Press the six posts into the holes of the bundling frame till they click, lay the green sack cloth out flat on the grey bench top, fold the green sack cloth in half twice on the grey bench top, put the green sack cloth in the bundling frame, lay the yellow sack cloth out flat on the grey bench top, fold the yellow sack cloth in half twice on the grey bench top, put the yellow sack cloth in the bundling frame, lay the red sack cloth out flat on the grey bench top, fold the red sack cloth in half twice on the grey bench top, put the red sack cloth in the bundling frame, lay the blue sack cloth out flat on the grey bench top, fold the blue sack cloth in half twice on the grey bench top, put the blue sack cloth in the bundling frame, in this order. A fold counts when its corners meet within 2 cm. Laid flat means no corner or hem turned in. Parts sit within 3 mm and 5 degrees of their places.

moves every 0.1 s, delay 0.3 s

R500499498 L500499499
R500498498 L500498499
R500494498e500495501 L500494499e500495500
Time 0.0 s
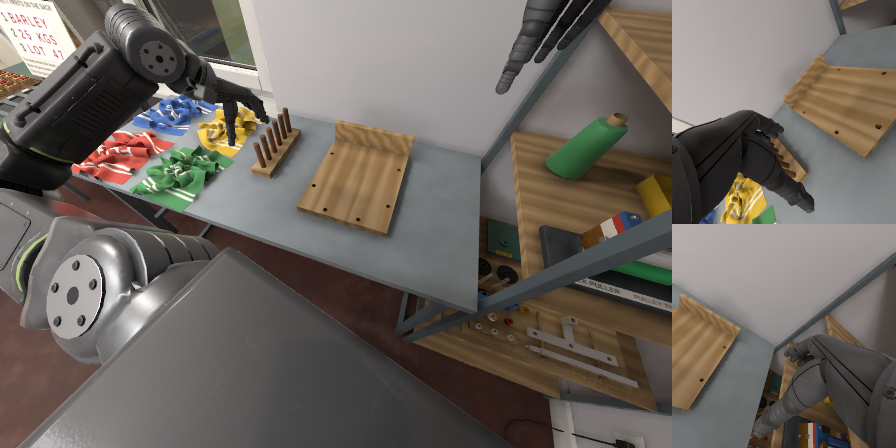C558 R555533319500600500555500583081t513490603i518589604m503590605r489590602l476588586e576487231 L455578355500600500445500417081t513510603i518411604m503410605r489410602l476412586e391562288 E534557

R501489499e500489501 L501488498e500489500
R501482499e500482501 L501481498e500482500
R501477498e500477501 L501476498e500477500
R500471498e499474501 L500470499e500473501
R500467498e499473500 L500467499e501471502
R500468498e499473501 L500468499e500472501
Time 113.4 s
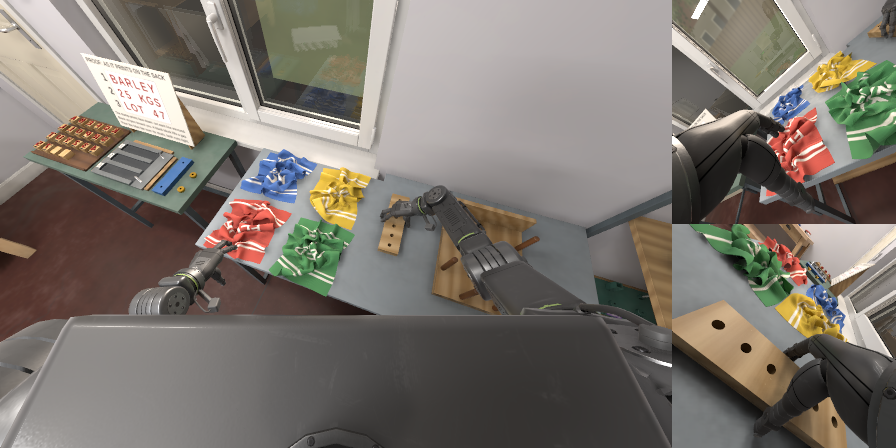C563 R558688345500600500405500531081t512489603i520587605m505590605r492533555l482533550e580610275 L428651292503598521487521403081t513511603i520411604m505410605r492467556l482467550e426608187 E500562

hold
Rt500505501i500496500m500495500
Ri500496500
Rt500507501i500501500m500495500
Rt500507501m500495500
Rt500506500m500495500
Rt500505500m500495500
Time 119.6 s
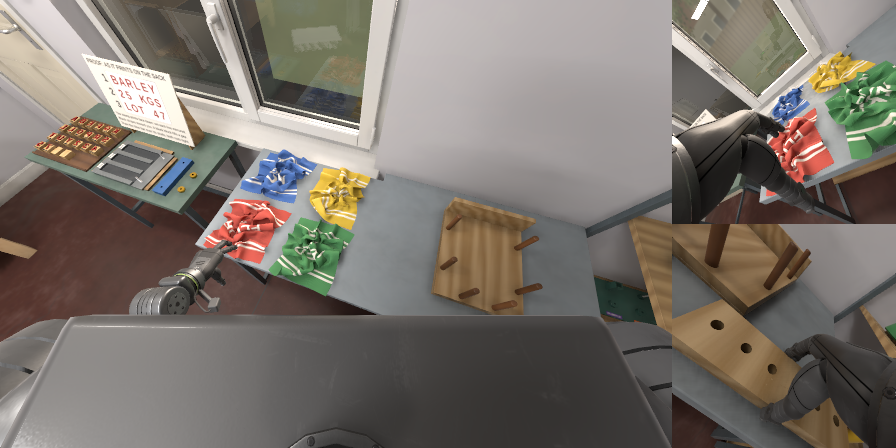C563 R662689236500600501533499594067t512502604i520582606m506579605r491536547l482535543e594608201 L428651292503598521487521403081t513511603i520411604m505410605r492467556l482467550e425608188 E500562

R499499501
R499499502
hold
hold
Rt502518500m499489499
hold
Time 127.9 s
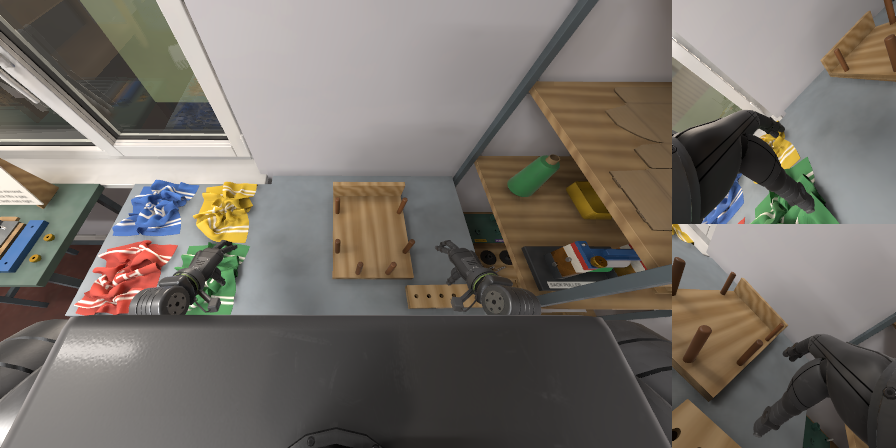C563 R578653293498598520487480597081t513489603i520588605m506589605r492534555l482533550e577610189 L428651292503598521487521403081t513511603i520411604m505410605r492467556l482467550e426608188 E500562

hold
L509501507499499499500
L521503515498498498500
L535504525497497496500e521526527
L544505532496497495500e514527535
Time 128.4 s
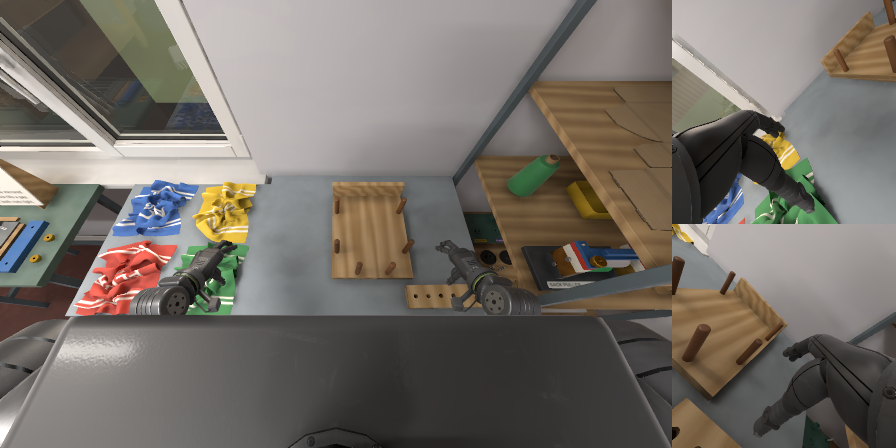C563 R578653293498598520487480597081t513489603i520588605m506589605r492534555l482533550e576610189 L429651293503598520487521403081t513511603i520411604m505410605r492467556l482467550e427608188 E500562

L550506537495496494500e512527542
L552506539495496494500e509525546
L554506539495495494500e506522550
L554506539495495494500e502518553
L554506539495495493500e503515555
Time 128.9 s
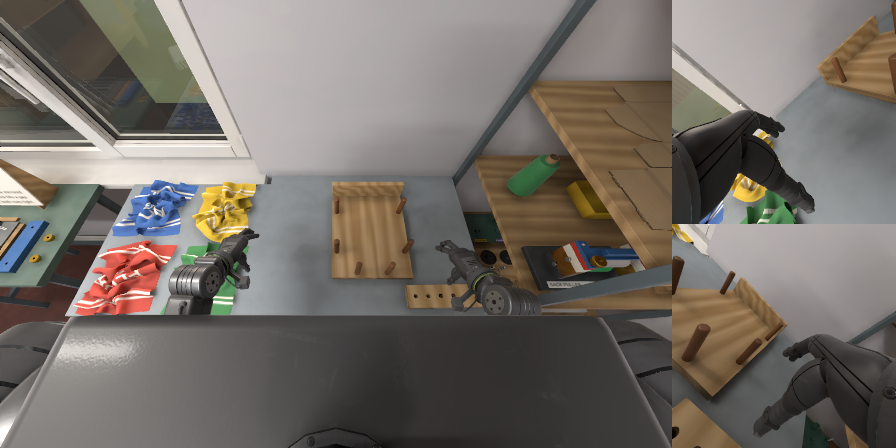C563 R578653293498598520487480597081t513489603i520588605m506589605r492534555l482533550e576610189 L447654305509598515493515401081t513511603i520411604m505410605r492467556l482467550e433619202 E500562

L554506539495496493500e508513556
L554507539495496493500e509510558
L555507539495496493500e508506561
L554507539495495493500e506501563
L553509538495495493500e507497563
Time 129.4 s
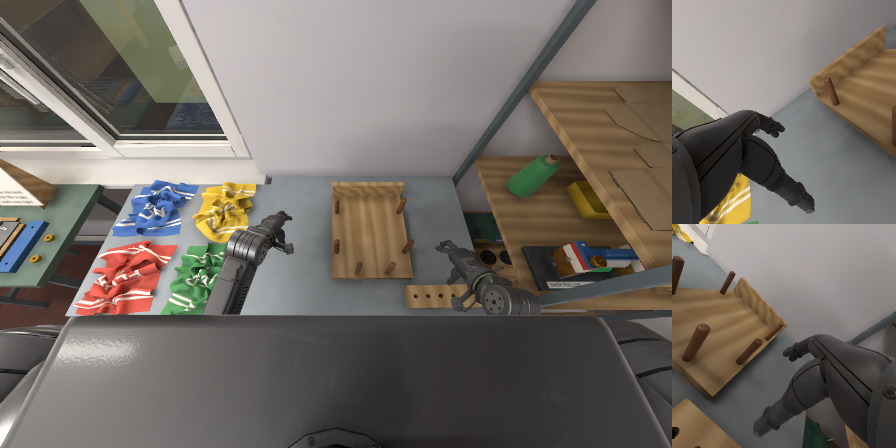C563 R578653293498598520487480597081t513489603i520588605m506589605r492534555l482533550e576610188 L470657322517598508501508400081t513511603i520411604m505410605r492467556l482467550e436626225 E500562

L546519534496496494500e504493557
L538531527497497495500e501491549
L523546516e499492533
L510555507e503496518
L502555501
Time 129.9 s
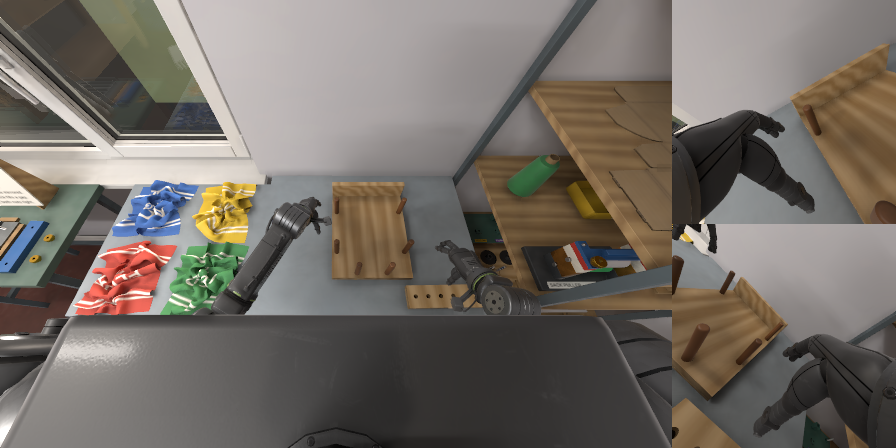C563 R578653293498598520487480597081t513489603i520588605m506589605r492534555l482533550e576610188 L491663337524597503508501400081t513511603i520411604m505410605r492467556l482467550e439625250 E500562

L500548499
L500538498
L501529498
L500518498
hold
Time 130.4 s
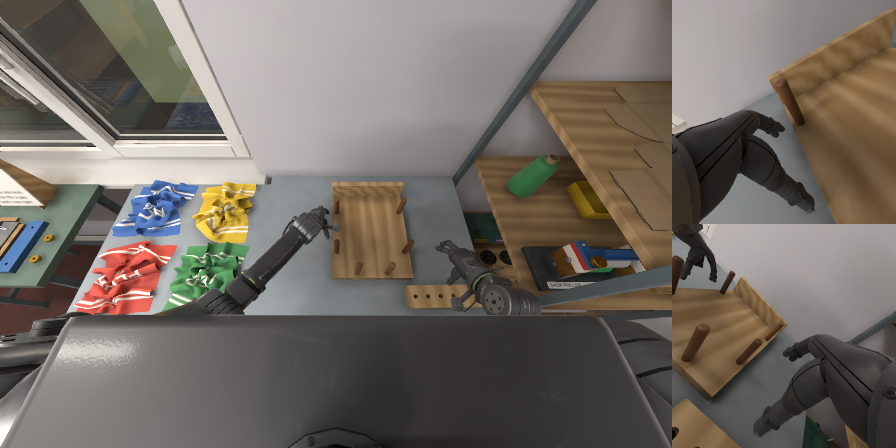C563 R578653293498598520487480597081t513489603i520588605m506589605r492534555l482533550e576610188 L494682339526597502508500400081t513511603i520411604m505410605r492467556l482467550e441624255 E500562

hold
hold
hold
hold
hold
L499500500
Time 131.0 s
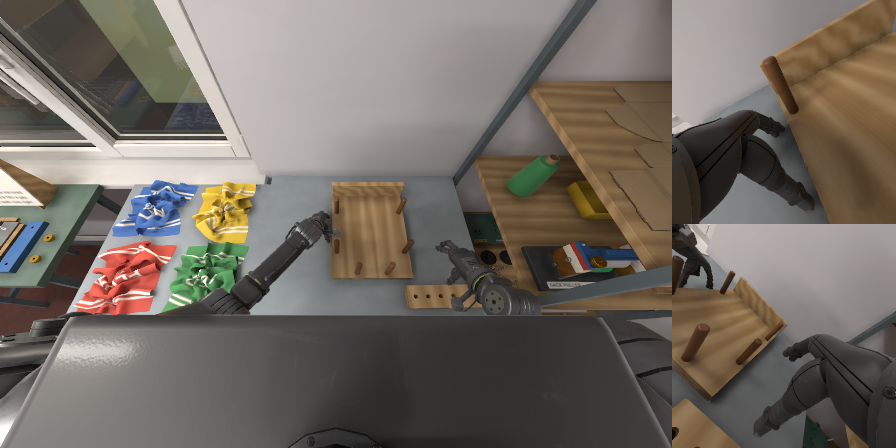C563 R578653293498598520487480597081t513489603i520588605m506589605r492534555l482533550e576610188 L494689339526597502508500400081t513511603i520411604m505410605r492467556l482467550e443624255 E500562

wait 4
Le488495511
Le478490521
L499499500e472485529
Le473482532
Le476480534
Le480478535
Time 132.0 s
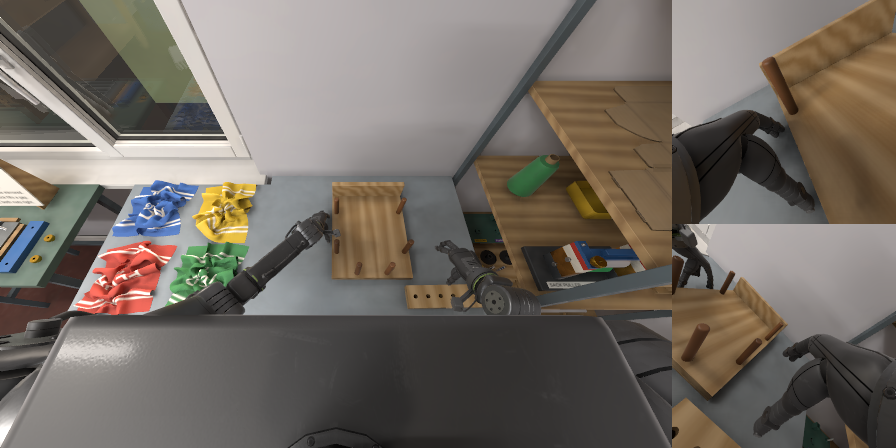C563 R578653293498598520487480597081t513489603i520588605m506589605r492534555l482533550e576610188 L494689339526597503509501400081t513511603i520411604m505410605r492467556l482467550e440623258 E500562

Le484476535
Le488474535
L501500499499500500500e495476532
L512499499e507484524
L523499500
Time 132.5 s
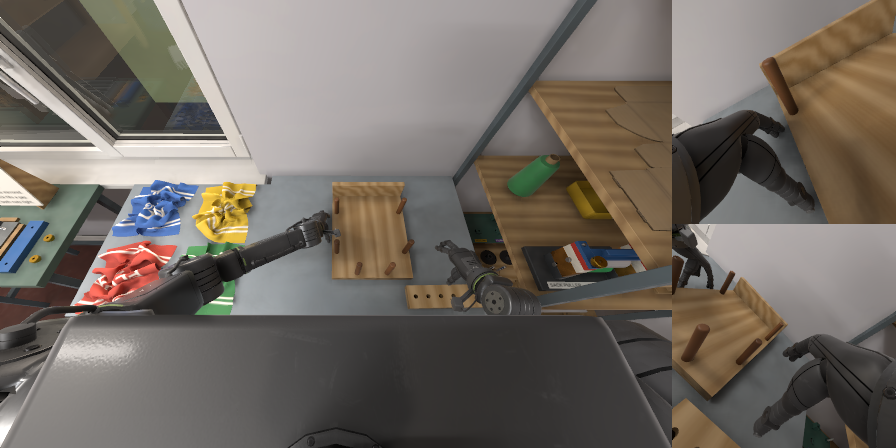C563 R578653293498598520487480597081t513489603i520588605m506589605r492534555l482533550e576610188 L494688339526597503509501400081t513511603i520411604m505410605r492467556l482467550e430613274 E500562

L533498501
L538498501
L544499502t509500501i503500500
L544499503t510500501i503500500
L544499503t511500501e541500505
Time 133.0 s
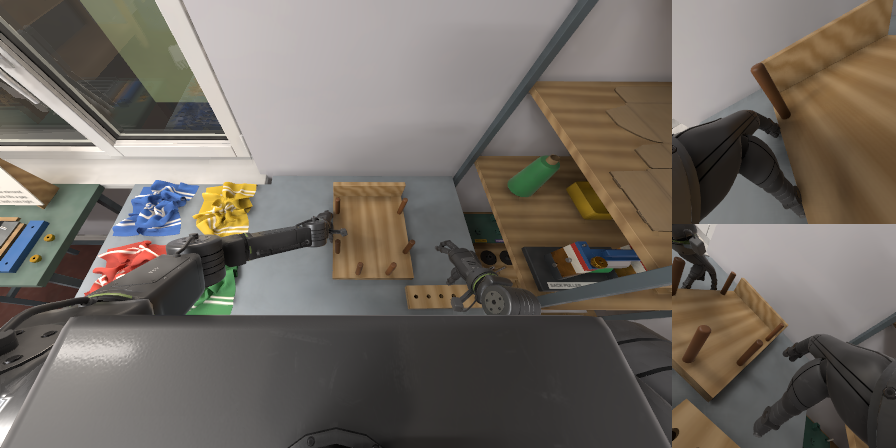C563 R578653293498598520487480597081t513489603i520588605m506589605r492534555l482533550e577610188 L503689339526597502509500400081t506511602i516411604m505410605r492467556l482467550e438610281 E500562

L543499502t512499501i504500500
L543499502t513499501i504500500
L542499502t513499501i505500500
L541498502t513499501
L535498501i504500500
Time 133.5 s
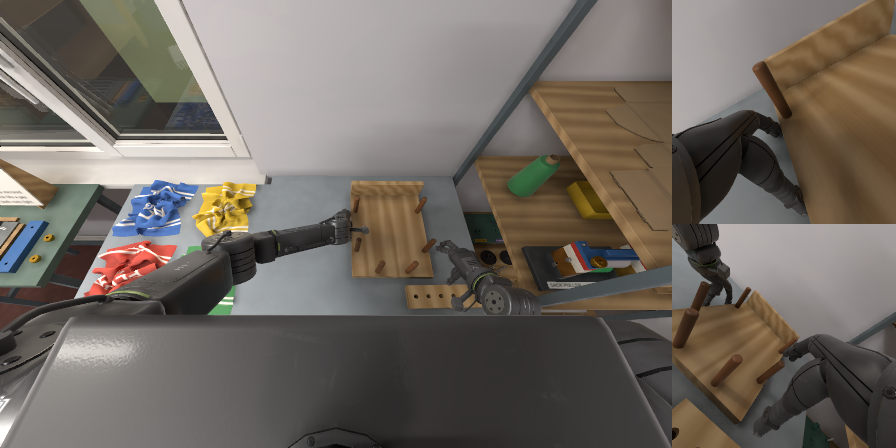C563 R578653293498598520487480597081t513489603i520588605m506589605r492534555l482533550e576610188 L519689341526597502508500400081t509511603i518411604m505410605r492467556l482467550e453610282 E500562

L524498500t511498501
L513498499t510498501i502501500
Li501502501
Li500504501
Li500505502
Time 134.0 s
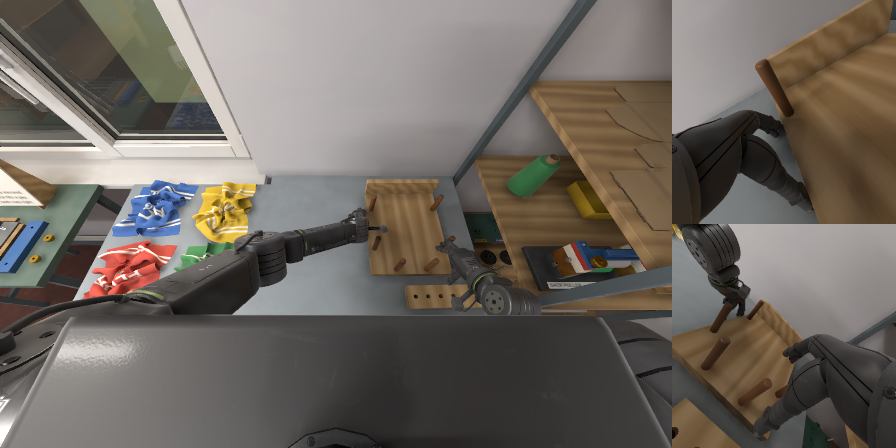C563 R578653293498598520487480597081t513489603i520588605m506589605r492534555l482533550e576610188 L530689342525597502508500400081t514511603i522411604m505410605r492467556l482467550e466608281 E500562

Lt506497501i500505502m500501500
L497493499t501493501i499509501m500507500
L487486499t500488501i499512500m500512500
L482470499t500488501m500512500e459497512
L483454499t499488500i500508499m500512500e454492516
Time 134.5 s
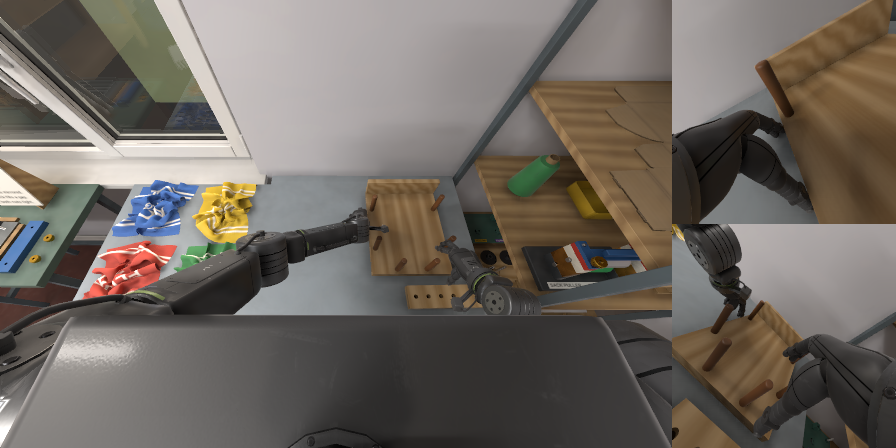C563 R578653293498598520487480597081t513489603i520588605m506589605r492534555l482533550e576610188 L530688342526597502508500400081t513509604i520417606m505413605r492467556l482467550e466608281 E500562

L487440499t499488500i500509500m500512500e457487518
L490434498t500494500i500505500m500505500e462484517
L483437493t500495500i500504500m500505500e460484514
L471445486500501501500m500502500
L456461478501503503500t501485498i499508499m500508498r500500498l500500499
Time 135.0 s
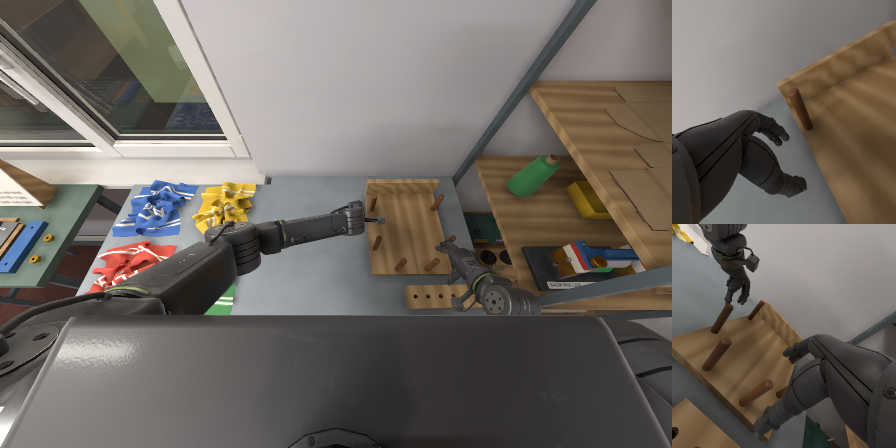C563 R578653293498598520487480597081t513489603i520588605m506589605r492534555l482533550e576610188 L524670342526597503509500400047t513491605i520432605m505431605r492467556l482467550e449605287 E500562

L445477473503504504500t500498500i500501500m500502500r500499500l500500501
L439490468504504505500l500500501e439493483
L437496467504504505500r500500501e439491478
L437497466504504505500e440488475
L437498466503504505500e442485471
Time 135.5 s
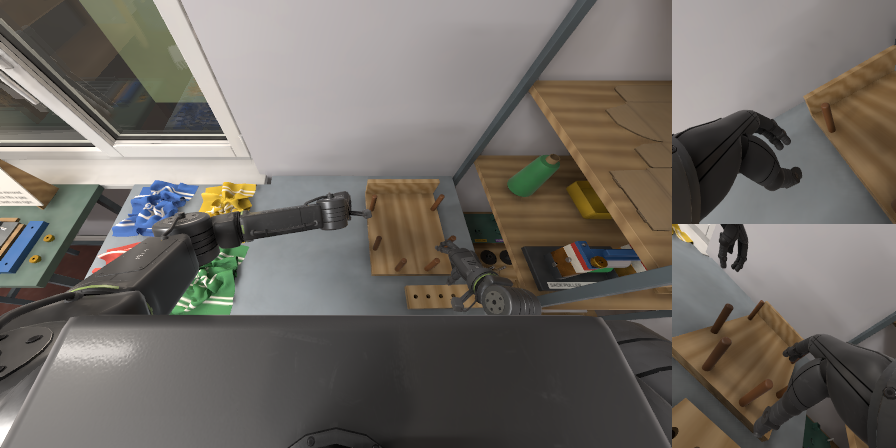C563 R578653293498598520487480597081t513489603i520588605m506589605r492534555l482533550e576610188 L507654334522597505506504400037t513485604i520436605m505435605r492466556l482467550e426601286 E500562

L437498466503504505500e444482467
L437498466504504505500e446479464
L437498466504504505500e448475461
L437499466504504505500e451472459
L437498466504504505500e455468457
